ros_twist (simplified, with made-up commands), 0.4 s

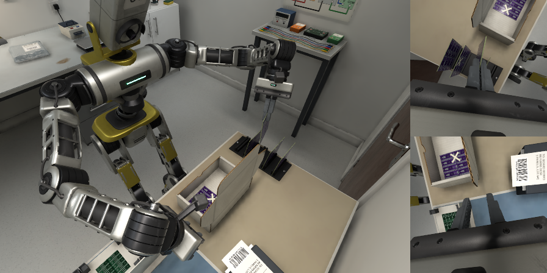R 578 -175 156, -3 47 -88, 100 6 0, 30. L 492 242 217, 23 -41 -88, -94 -32 -10, 1. Base. Camera 748 -314 707, -48 50 -72, 70 71 3

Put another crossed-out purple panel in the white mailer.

right_twist: {linear: {x: 0.000, y: 0.000, z: 0.000}, angular: {x: 0.00, y: 0.00, z: 0.00}}
right_gripper: {position: 0.030}
left_twist: {linear: {x: 0.000, y: -0.040, z: 0.005}, angular: {x: -0.19, y: 0.16, z: 0.64}}
left_gripper: {position: 0.000}
cmd_vel: {linear: {x: 0.000, y: 0.000}, angular: {z: 0.000}}
